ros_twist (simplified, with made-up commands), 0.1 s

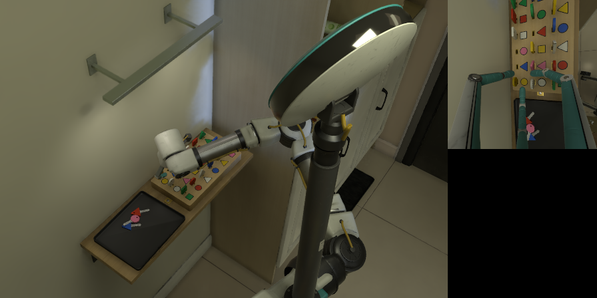R 689 -80 105, 38 -22 -90, -86 27 -43, 42, tips 0 -27 200, 24 13 199, -23 14 200. Base. Camera -318 538 1514, 51 -43 -74, -62 -78 3

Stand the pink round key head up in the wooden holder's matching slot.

twist: {linear: {x: -0.051, y: 0.215, z: -0.041}, angular: {x: 0.30, y: 0.10, z: -0.79}}
gripper: {position: 0.042}
thumb: {thumb_x: 0.000, thumb_y: 0.000, thumb_z: 0.000}
index: {index_x: 0.000, index_y: 0.000, index_z: 0.000}
middle: {middle_x: 0.000, middle_y: 0.000, middle_z: 0.000}
cmd_vel: {linear: {x: 0.000, y: 0.000}, angular: {z: 0.00}}
